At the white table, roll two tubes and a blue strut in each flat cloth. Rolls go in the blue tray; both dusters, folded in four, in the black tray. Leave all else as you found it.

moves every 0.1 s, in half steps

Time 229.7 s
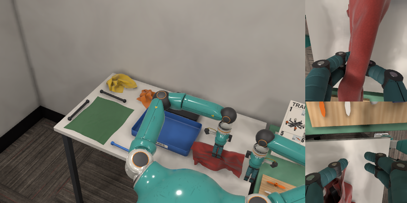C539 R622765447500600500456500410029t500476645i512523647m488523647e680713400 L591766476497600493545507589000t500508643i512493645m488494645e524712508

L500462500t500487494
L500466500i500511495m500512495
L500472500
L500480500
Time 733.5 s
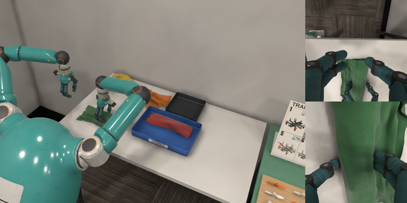C539 R448786562500600500449500414060t500461646i512538647m488538647e499708511 L402758576504600508547491588032t500525646i512476647m488476647e324695568

R499502498t500505500i500495500m500495500
R499502498t500505500i500495500m500495500
R499502498t500505500i500495500m500495500
R499502498t500505500i500495500m500495500
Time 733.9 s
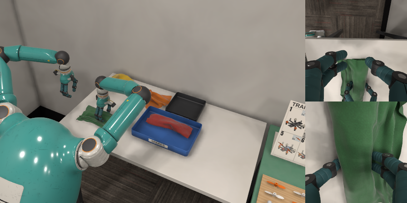C539 R448786561500600500449500414050t500467646i512534647m488534646e499708511 L402758576504600508547491588032t500525646i512476647m488476647e324695568

R499502498t500505500i500495500m500495500
R499502498t500505500i500495500m500495500
Rt500506499i500495500m500495500
Rt500502499i500495500m500495500
hold
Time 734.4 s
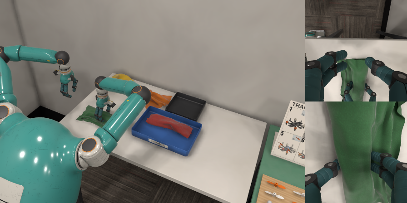C539 R448786561500600500449500414047t500467646i512531647m488531647e499708511 L402758576504600508547491588032t500525646i512476647m488476647e324695568

Ri500494500m500494500
Rt500501500
Ri500494500m500499500
Rt500501499i500494499
Ri500493499
